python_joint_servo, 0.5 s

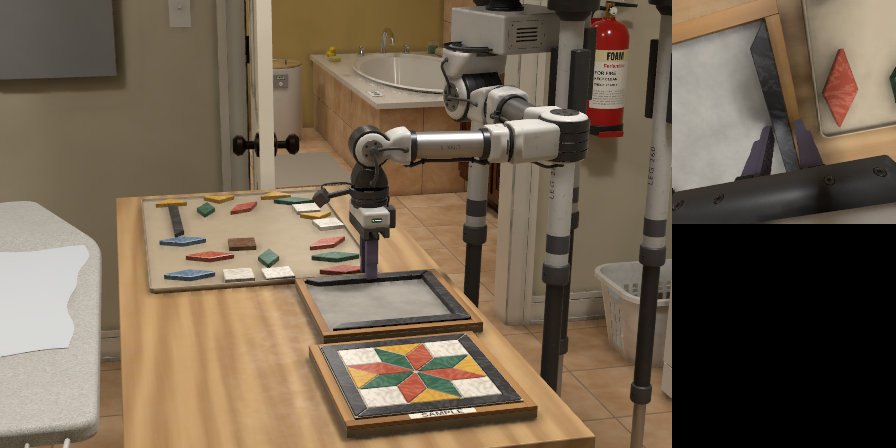R joints -89 88 90 106 93 91 -4, 635 287 37, 0 1 -100, -23 -97 -1, 26. Torso joints 653. Base. Camera 1436 1832 655, -41 -86 -29, -90 43 0
arm.servo_j([-1.556, 1.530, 1.574, 1.858, 1.617, 1.582, -0.068])
arm.gripper.move(0.026)
torso.move(0.653)
base.move(0.000, 0.000, 0.000)

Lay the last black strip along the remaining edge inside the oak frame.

arm.servo_j([-1.423, 1.578, 1.521, 1.918, 1.553, 1.617, -0.046])
arm.gripper.move(0.031)
